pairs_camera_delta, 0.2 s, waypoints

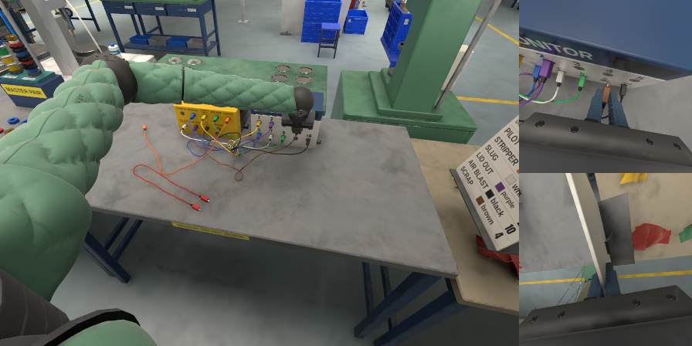R 685 -101 504, -19 66 72, 96 28 0, 4. L 145 -165 944, 11 25 96, 98 14 -15, 12. Base. Head 19 45. Camera 669, -1 -71 -71

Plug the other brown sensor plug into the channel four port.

R: position x=+1 y=-2 z=-1 rotation rx=+0.1 ry=-0.2 rz=+0.3 grip=-4 | L: position x=+0 y=+0 z=+1 rotation rx=-0.1 ry=+0.0 rz=+0.1 grip=-12 | base forward=+0 left=+0 turn_left=+0.0
